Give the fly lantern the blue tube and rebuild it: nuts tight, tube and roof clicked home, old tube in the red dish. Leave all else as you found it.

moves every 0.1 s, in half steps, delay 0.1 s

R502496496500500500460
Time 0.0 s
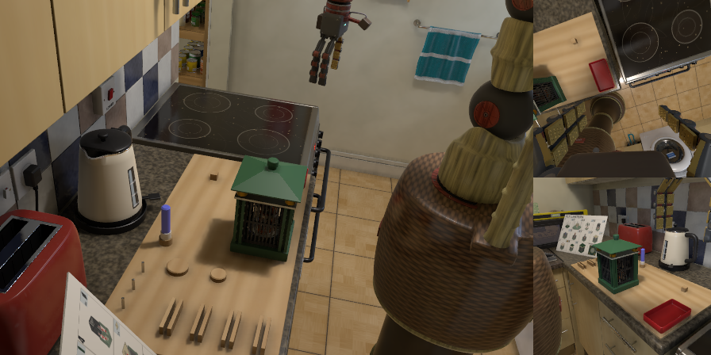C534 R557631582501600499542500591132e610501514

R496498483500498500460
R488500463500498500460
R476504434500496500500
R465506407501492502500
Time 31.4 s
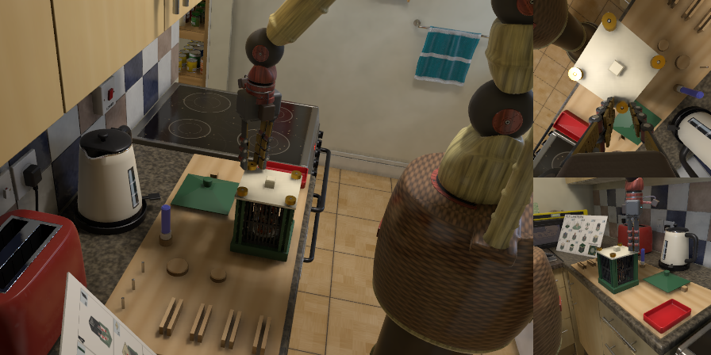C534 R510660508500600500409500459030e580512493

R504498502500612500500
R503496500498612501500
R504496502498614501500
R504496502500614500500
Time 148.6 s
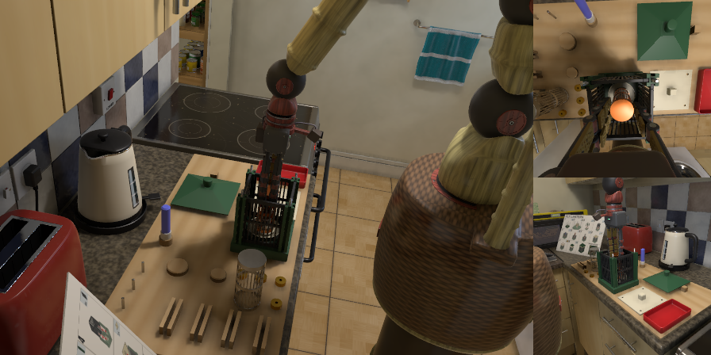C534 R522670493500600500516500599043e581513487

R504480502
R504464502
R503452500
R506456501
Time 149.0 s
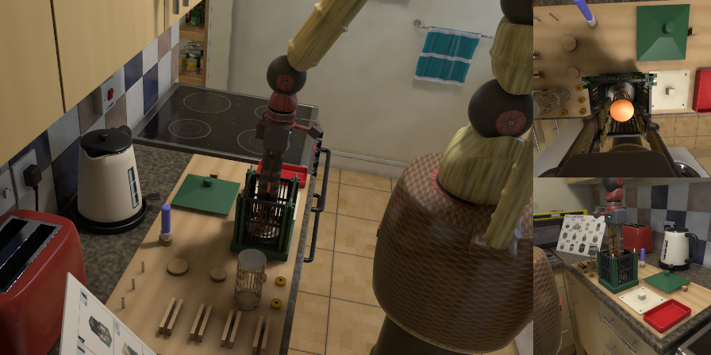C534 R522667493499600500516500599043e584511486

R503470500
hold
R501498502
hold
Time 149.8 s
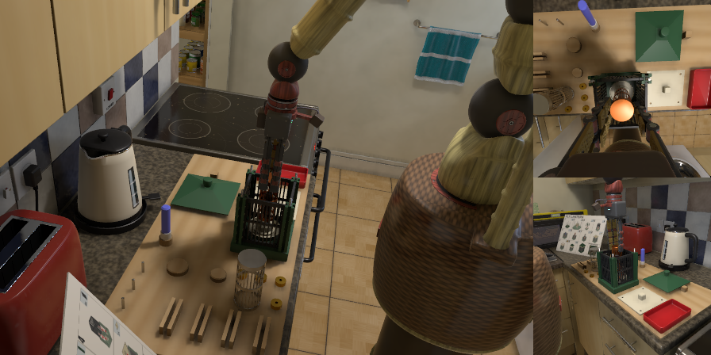C534 R522661493500600500516500599043e587509486

R503474500
R503448500
R503414500
R503398497
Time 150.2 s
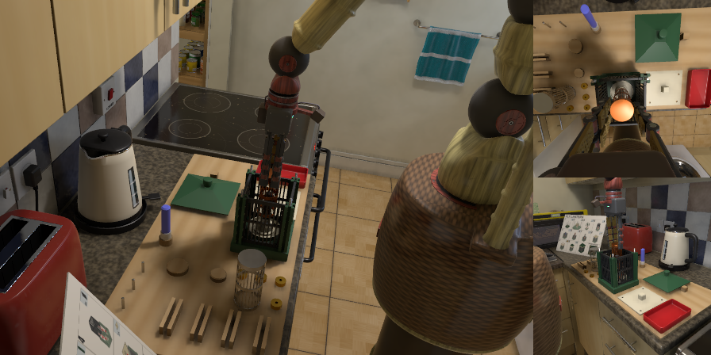C534 R522656493499600500516500599043e591506486

R495396481
R485414460
R470448432499500498500
R458480408
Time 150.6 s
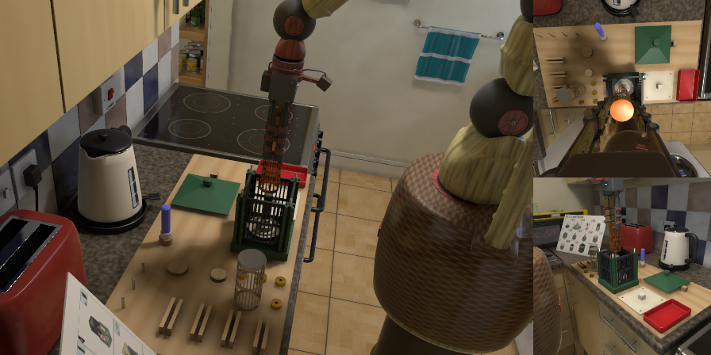C534 R521637489499600501516499599043e602500483

R456502396
R456510396
R461528405
R461548415
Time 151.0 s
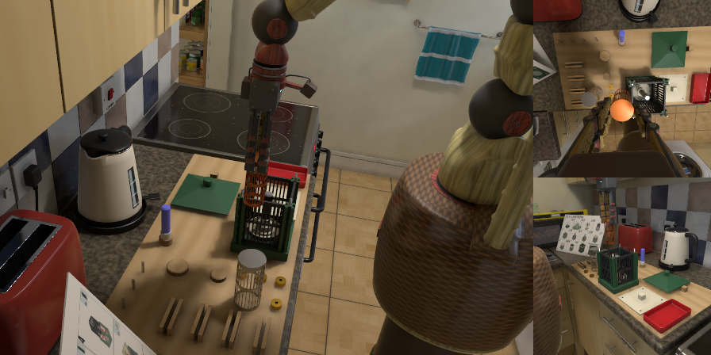C534 R511636469500600501516499599043e595502477

R463568427
R462580435
R466586440
R466588443
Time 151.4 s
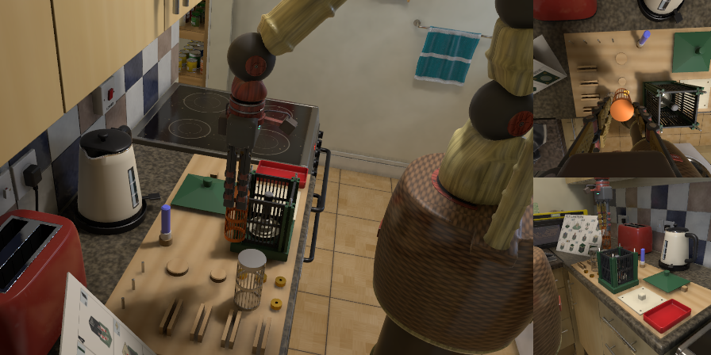C534 R503649452500600501516499599043e580510469

R473590452
R482592466
R493578482
R499558496
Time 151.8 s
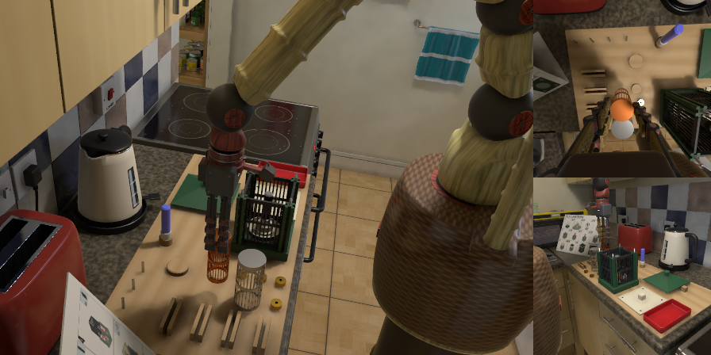C534 R496668442501600501516499599043e567522462

R504542502
R504532502
R503516500
hold
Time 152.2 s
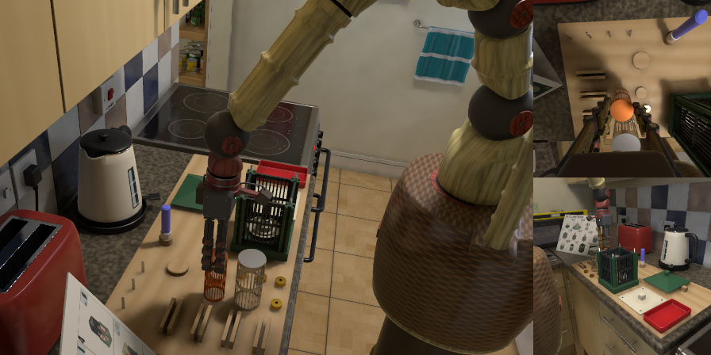C534 R496679441500600500516500599043e562528460

R503498500
hold
hold
R503498503500500500515
hold
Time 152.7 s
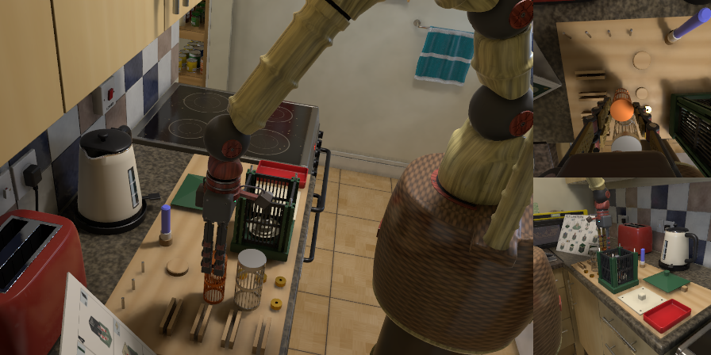C534 R496679441500600500516500599043e562529460

hold
hold
hold
hold
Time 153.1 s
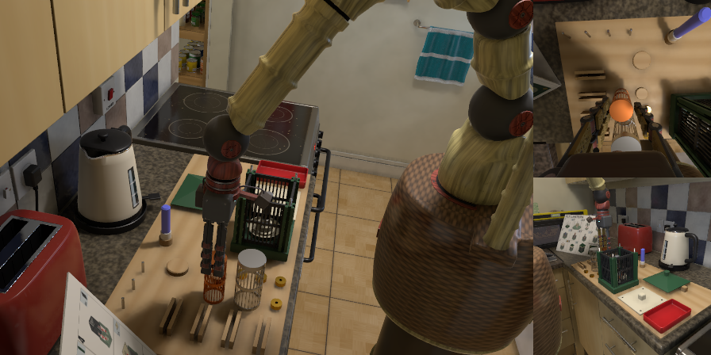C534 R496680441500600500516500599052e561529460

hold
hold
R503496500
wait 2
R504476502
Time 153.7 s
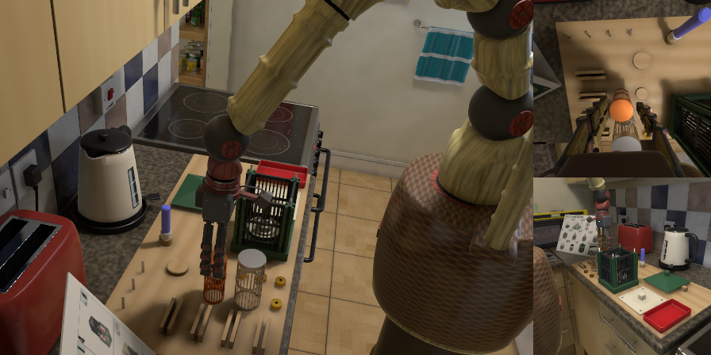C534 R496680441500600501516500599058e561529460

R505454503
R514432517
R528428534499500498476
R543436555
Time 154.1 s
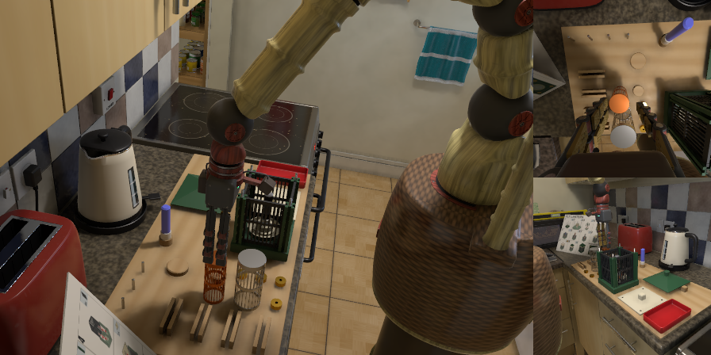C534 R497670443499600500516500599058e566524462

R554452572
R559464581
R557466585
R553472589
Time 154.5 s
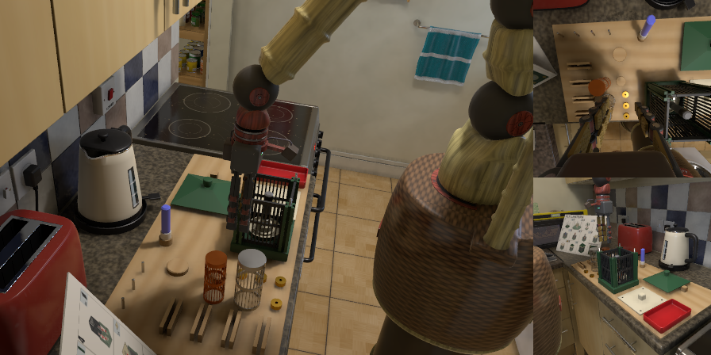C534 R508661458500600499516501599047e577514470

R548478593
R543486596
R539492597
R536502597
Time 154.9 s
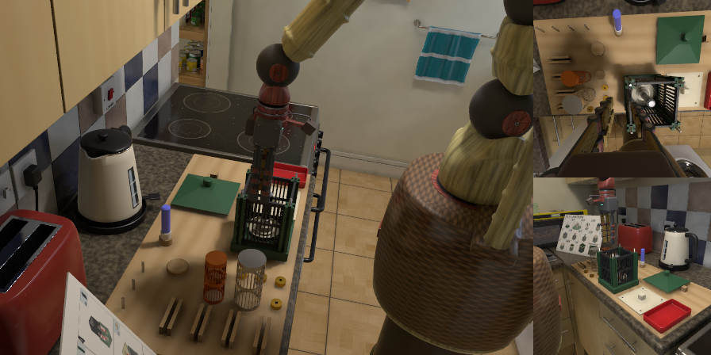C534 R517657477500600499516501599034e586508479

R534510591
R524526561
R512536527503500500500
R504528505
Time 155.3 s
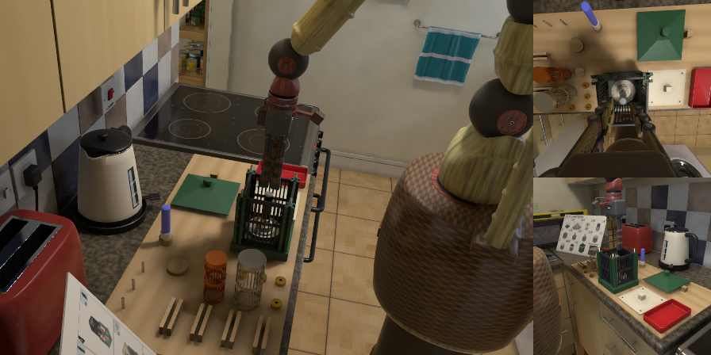C534 R523660492500600499516501599034e588508486

hold
hold
hold
hold
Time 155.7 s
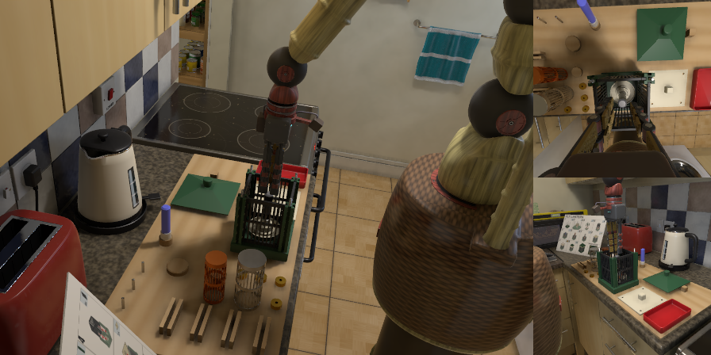C534 R522663492500600500516500599034e586510486

hold
hold
hold
R501514502
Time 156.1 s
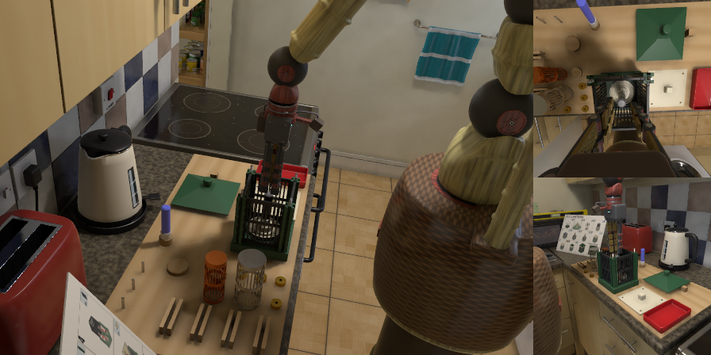C534 R522663492500600500516500599034e586510486

R501534502
R503544503
R501540502
R503522500
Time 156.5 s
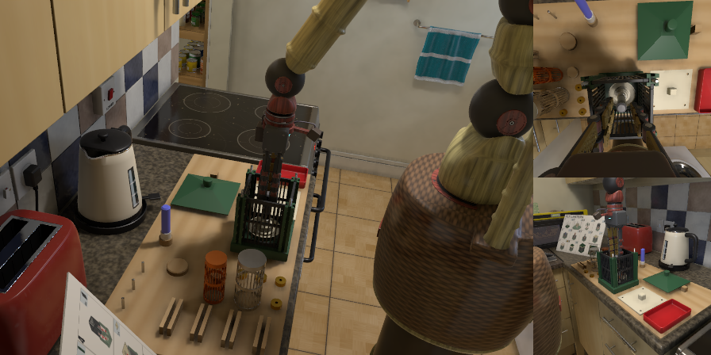C534 R522670493500600500516500599034e581513487

R506506501
hold
R504496502500500500475
hold
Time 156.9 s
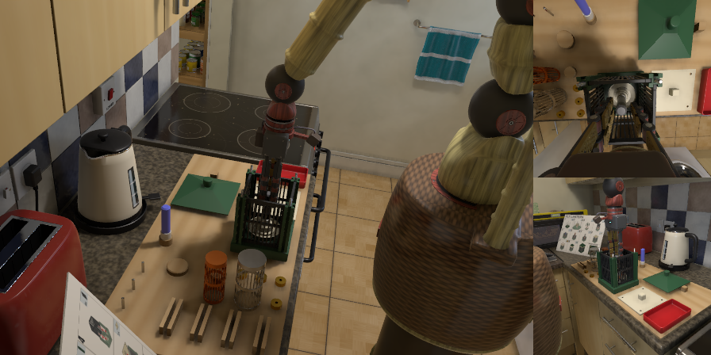C534 R522673493500600500516500599034e579515487

hold
hold
hold
hold
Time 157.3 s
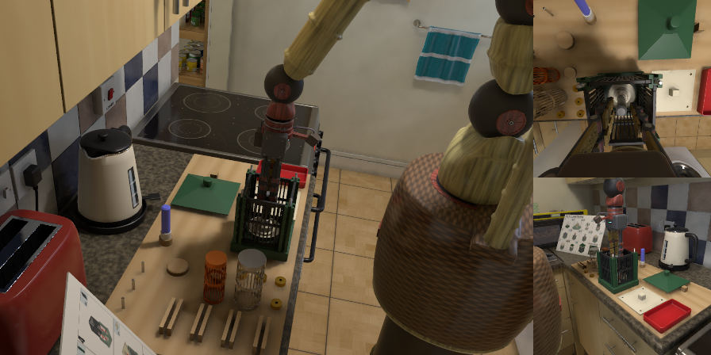C534 R522673493500600500516500599030e579515487

hold
R504496502
hold
hold
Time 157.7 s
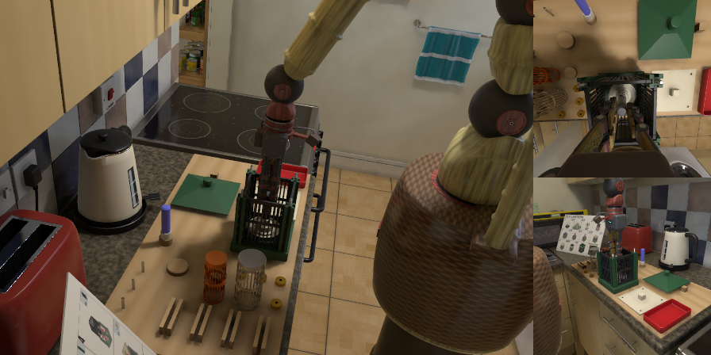C534 R522673492500600500516500599019e579515487

hold
hold
hold
hold
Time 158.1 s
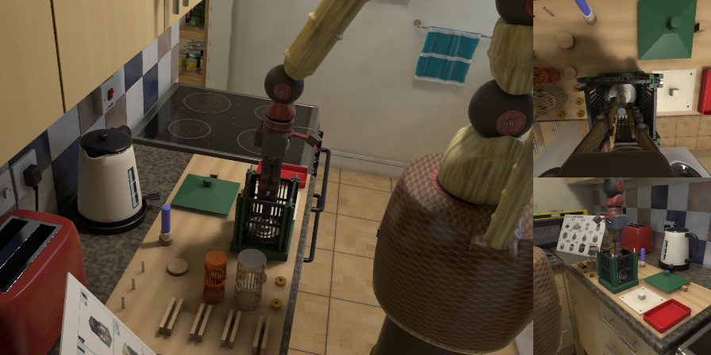C534 R522673492500600500516500599018e579515487

R504484502
R504470502
R504462502
R503468500
R500480500
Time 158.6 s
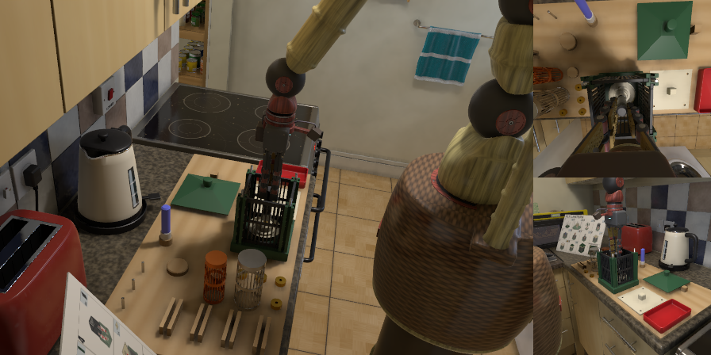C534 R522668493500600500516500599018e582512487

R501490502
hold
hold
hold
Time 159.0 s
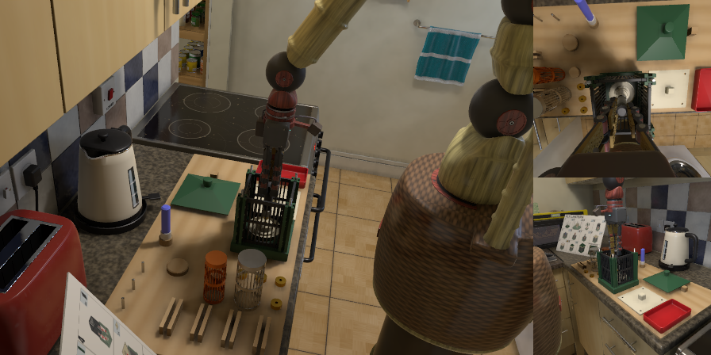C534 R522666493500600500516500599018e583511487

R504474499
R504446499
R503414500
R505396503
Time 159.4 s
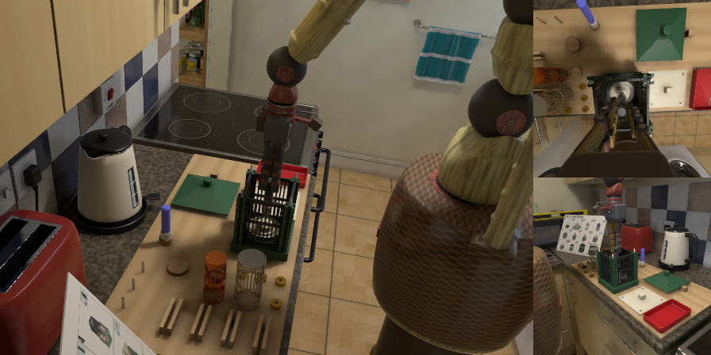C534 R522661492500600500516500599018e587509486

R503388510
R506396523
R511432561
R517472595
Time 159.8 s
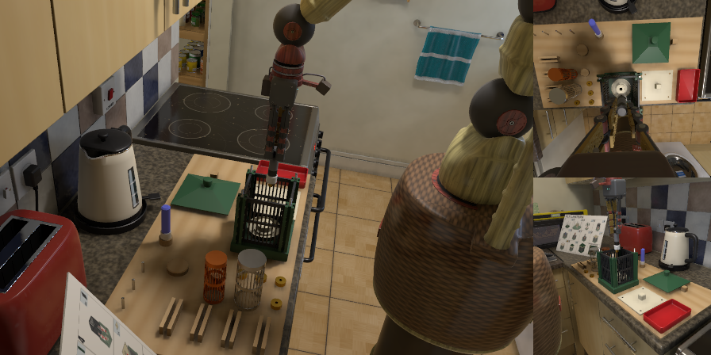C534 R523640494500600500516500599018e601501485

R521504613
R520518616502500496500
R524532610502500493500
R526544603502500490500
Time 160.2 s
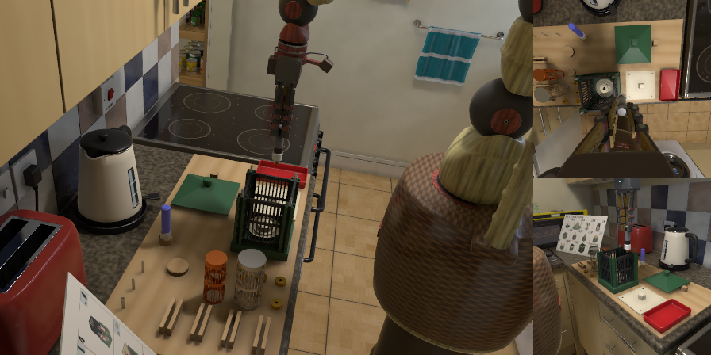C534 R526638515501600499516501599018e601501492

R526556598501500489500
R525564593500500487500
R524568595500500487500
R524566595500500487500
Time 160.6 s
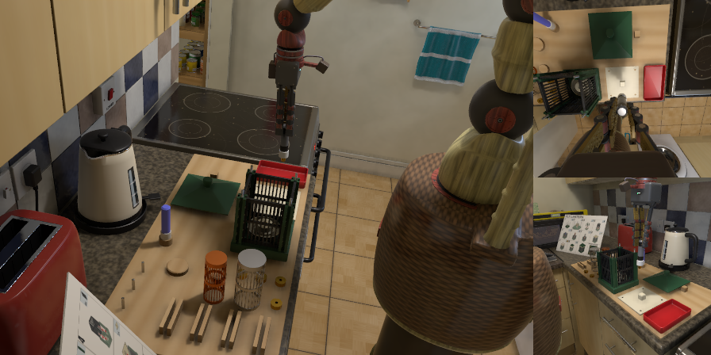C534 R530649535509600497516501599018e591507503

R525566593500498487500
R526562588500498487500
R522552570501500489500
R515536550502500493500
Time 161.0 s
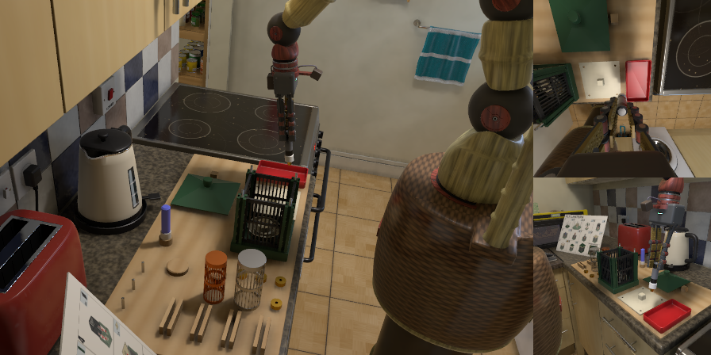C534 R534663554518598496516501599018e581517517

R509518526
hold
hold
hold
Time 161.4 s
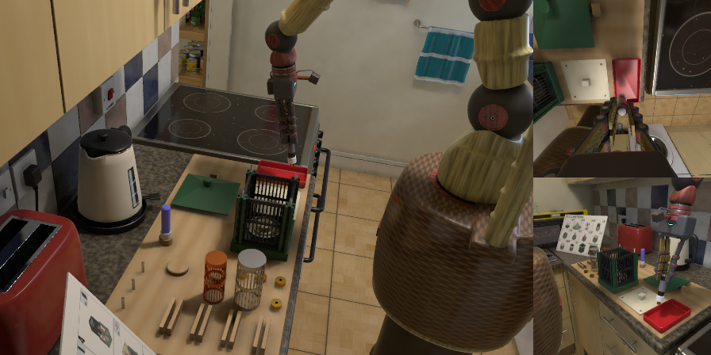C534 R536668562521598496516500599018e578522522

hold
hold
hold
hold
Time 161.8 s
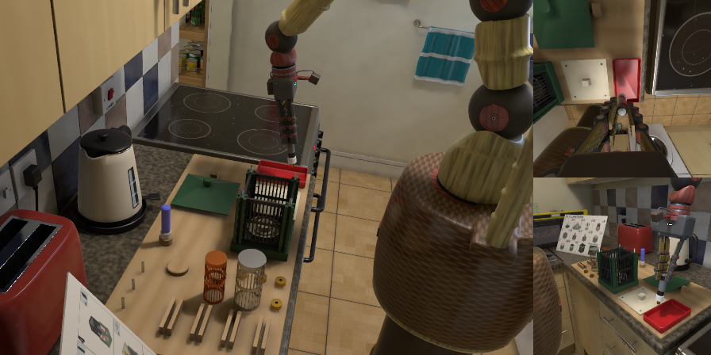C534 R536668561521598496516500599018e578522522

hold
R503498497
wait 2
R502496499
hold
R501500502499500496500
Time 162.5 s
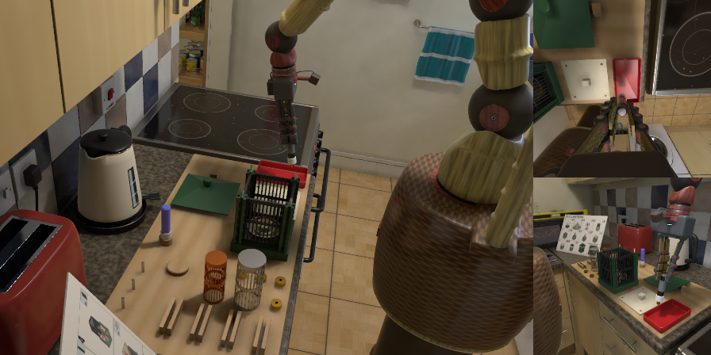C534 R536669561521598496516500599018e578522522

R501508504497500487500
R500520510497500477500
R500530516496500467500
R500536516495500465500
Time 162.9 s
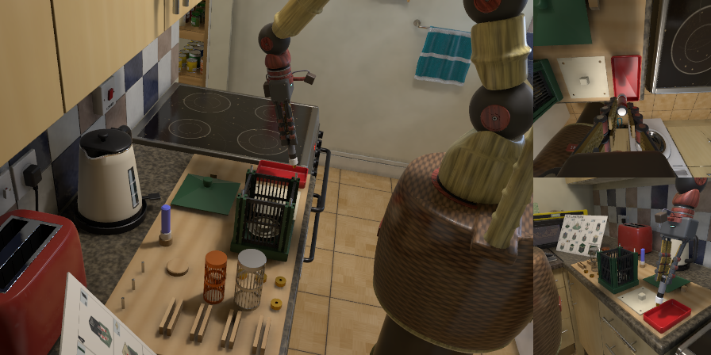C534 R536671562530595495516500599018e573526525

R500536513494500468500
R505536509497500477508
R505532503500500487500
R503530500502498499500
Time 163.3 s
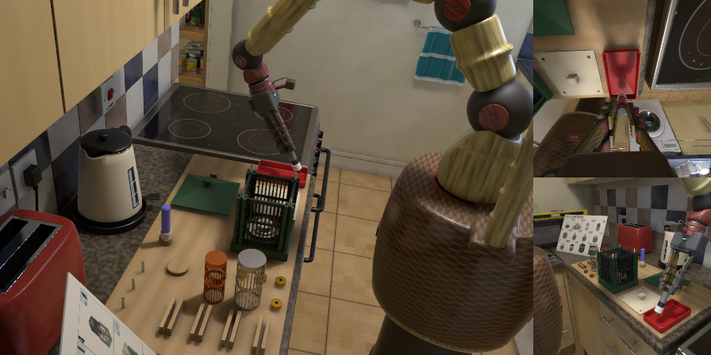C534 R535679566551586491516501599018e561542531

R497526500502498506500
R486528501504500517500
R473530504504500530500
R468534506506500539506
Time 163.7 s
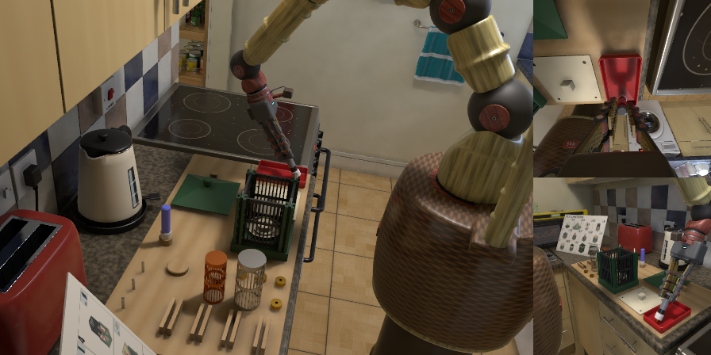C534 R534685566548587493516500599020e559545532

R470536504507500543500
R475538505507500543500
R481540502506500545500
R486536501505500540500
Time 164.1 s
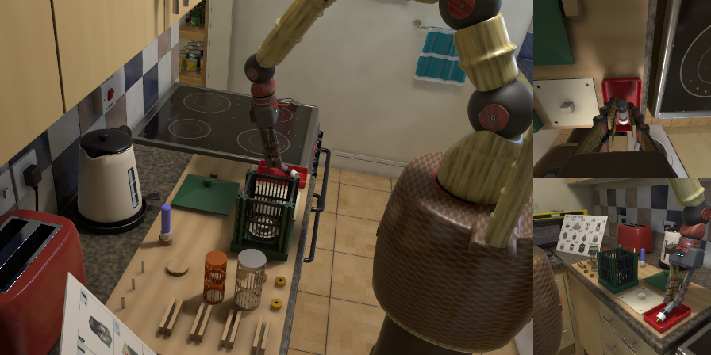C534 R528693567523597497516500599020e564542532

R493528501504500530500
R497516503504500520500
hold
hold
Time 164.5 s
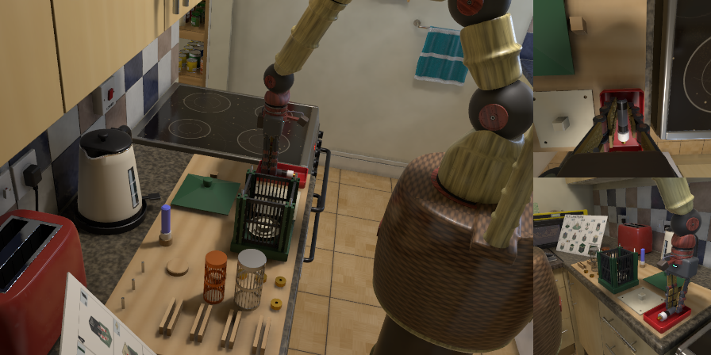C534 R526699567502600499516500599020e569541533

hold
R502500499501500502511
R502500499
hold
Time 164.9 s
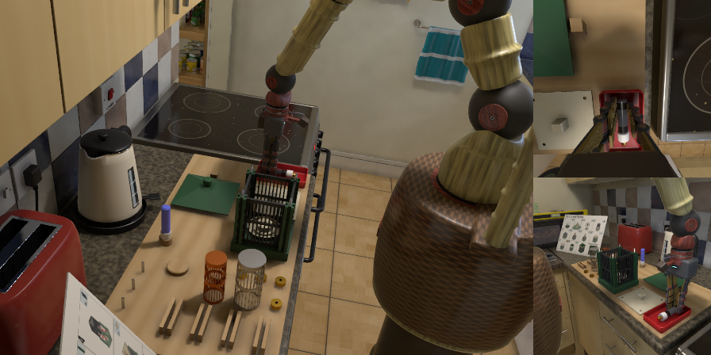C534 R525700567501600500516500599020e569541533

hold
hold
hold
hold
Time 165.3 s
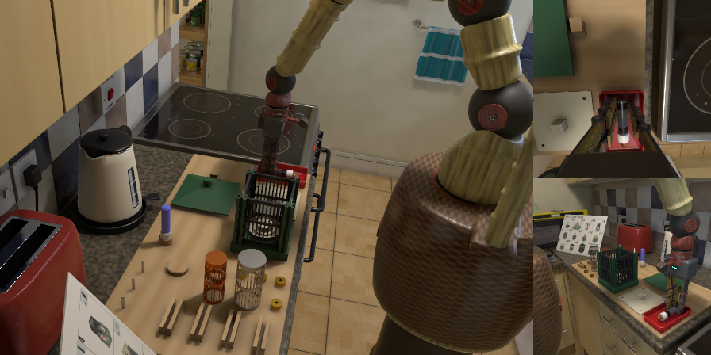C534 R525700567501600500516500599028e569541533

hold
hold
hold
R502474499
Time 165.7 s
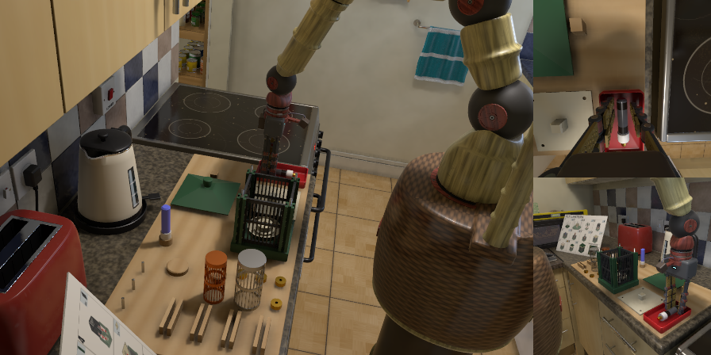C534 R526700567500600500516500599031e569541533

R497448497
R483422488500500503500
R464414475500500503511
R438426460501500504500
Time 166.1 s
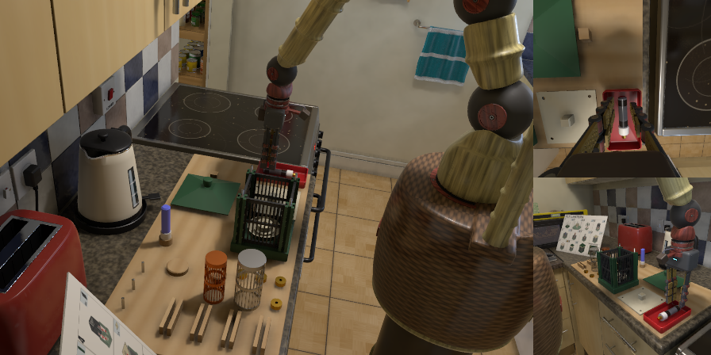C534 R524691567499600500516500599031e572535530

R417446447501500504500
R410464435499500506500
R415468428499500506500
R425474419501500507500
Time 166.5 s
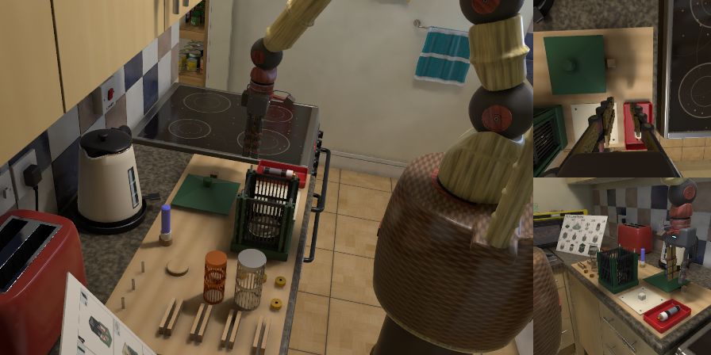C534 R508679557496600501516500599033e569529521

R430476412501500507500
R438482406499500508500
R441486403499500508500
R444490401499500508500
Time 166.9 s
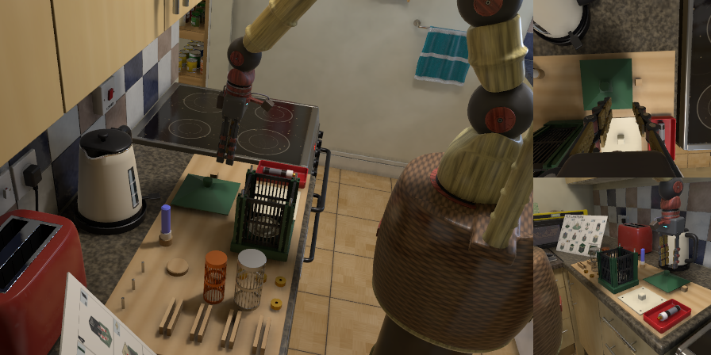C534 R493675539492600502516499599042e565528510

R444490401
R447490401499500506500
R447490401498500507500
R450490399498500507500
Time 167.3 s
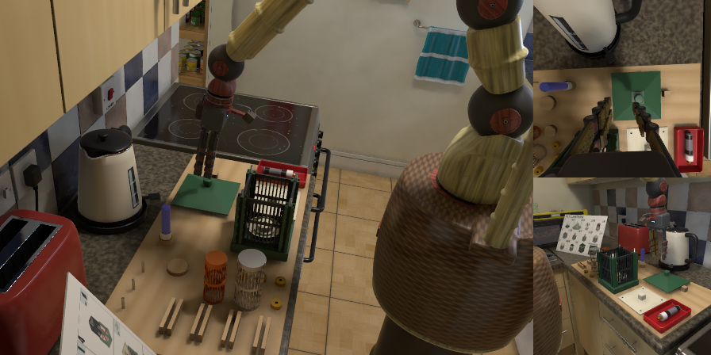C534 R481674518488599503516499599042e560528499

R454490398499500506500
R459492397
R463494398
R474498415
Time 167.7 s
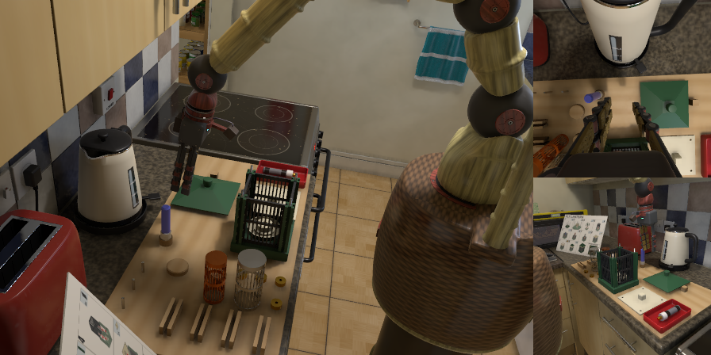C534 R470672496485599503516499599042e557530488

R482498440
R491496471
hold
R504494502
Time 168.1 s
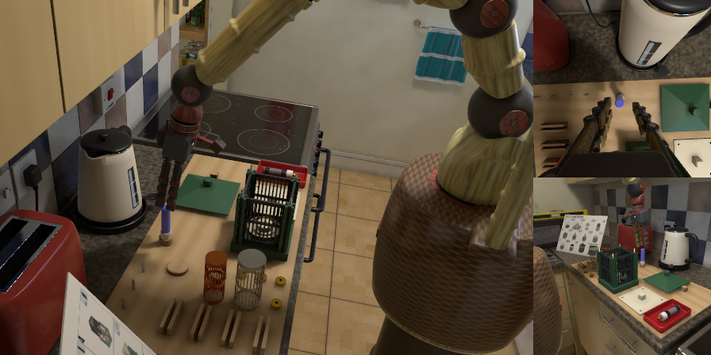C534 R465673482485599503516499599042e554532481

hold
hold
hold
R495504497499500496500
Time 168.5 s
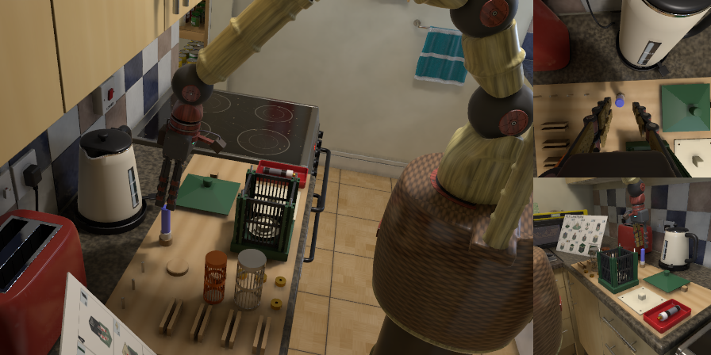C534 R466672483485599503516500599042e554532481

R489514496496500493500
R490526498497500490500
R498534501498500488500
R504536502498500488500
